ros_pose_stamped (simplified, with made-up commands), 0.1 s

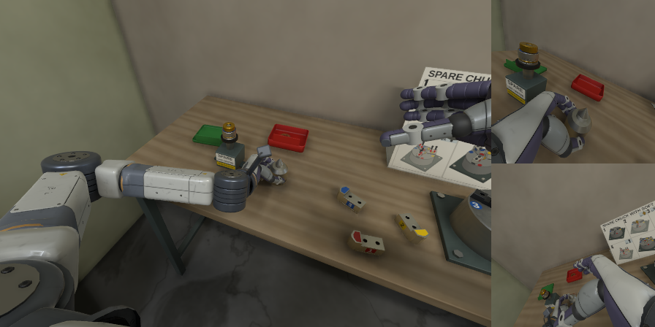R 421 -43 1183, 21 88 -42, 97 -22 1, 96, tips 15 -12 123, 21 106 124, 4 106 125, -13 107 122, -28 104 102. L 568 139 875, 57 -57 -59, -71 -70 0, 44, tips 13 -18 124, 24 -76 125, 7 -76 125, -9 -41 58, -21 -41 53. Camera 126 35 1319, 67 31 -68, 42 -91 0
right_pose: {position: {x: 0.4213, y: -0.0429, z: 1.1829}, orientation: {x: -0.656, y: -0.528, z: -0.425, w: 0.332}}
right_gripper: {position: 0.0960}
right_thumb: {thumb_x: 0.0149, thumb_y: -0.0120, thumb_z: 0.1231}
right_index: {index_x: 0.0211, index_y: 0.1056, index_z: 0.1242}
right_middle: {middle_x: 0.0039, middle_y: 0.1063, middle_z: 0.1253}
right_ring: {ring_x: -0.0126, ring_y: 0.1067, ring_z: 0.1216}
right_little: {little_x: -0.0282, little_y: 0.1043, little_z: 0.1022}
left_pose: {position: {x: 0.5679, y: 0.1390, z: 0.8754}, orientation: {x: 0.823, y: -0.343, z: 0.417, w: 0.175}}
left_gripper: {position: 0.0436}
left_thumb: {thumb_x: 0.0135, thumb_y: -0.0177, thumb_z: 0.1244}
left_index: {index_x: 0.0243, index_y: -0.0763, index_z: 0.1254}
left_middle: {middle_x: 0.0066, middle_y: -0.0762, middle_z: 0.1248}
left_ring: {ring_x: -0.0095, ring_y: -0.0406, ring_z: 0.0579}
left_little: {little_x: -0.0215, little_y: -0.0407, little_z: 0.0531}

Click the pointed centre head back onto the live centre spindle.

right_pose: {position: {x: 0.4208, y: -0.0432, z: 1.1833}, orientation: {x: -0.656, y: -0.528, z: -0.425, w: 0.332}}
left_pose: {position: {x: 0.5685, y: 0.1472, z: 0.9113}, orientation: {x: 0.829, y: -0.329, z: 0.421, w: 0.166}}
left_gripper: {position: 0.0288}
left_thumb: {thumb_x: 0.0201, thumb_y: -0.0626, thumb_z: 0.1071}
left_index: {index_x: 0.0217, index_y: -0.0504, index_z: 0.1184}
left_middle: {middle_x: 0.0057, middle_y: -0.0550, middle_z: 0.1183}
left_ring: {ring_x: -0.0100, ring_y: -0.0414, ring_z: 0.0566}
left_little: {little_x: -0.0214, little_y: -0.0414, little_z: 0.0517}
